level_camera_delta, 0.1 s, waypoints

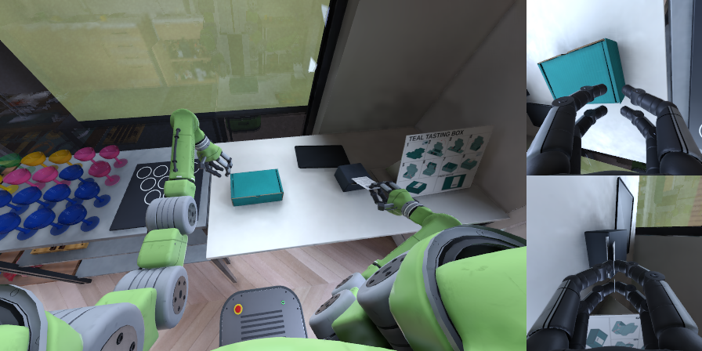R 459 594 402, -14 49 86, -8 -87 48, 0, tips 18 -5 146, 18 6 146, -18 6 146, -18 -5 145. L -171 582 483, 34 94 -4, -93 34 12, 20, tips 18 18 146, 18 -18 147, -18 -18 147, -18 18 147. Base. Head -7 52. Camera 1482, 0 79 62, 100 0 0

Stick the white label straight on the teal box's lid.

R499459495486499498500t500512494i500480489m500481489r500515492 L500501501501499499499i500500500m500500500r500500500 B501500500 E500500
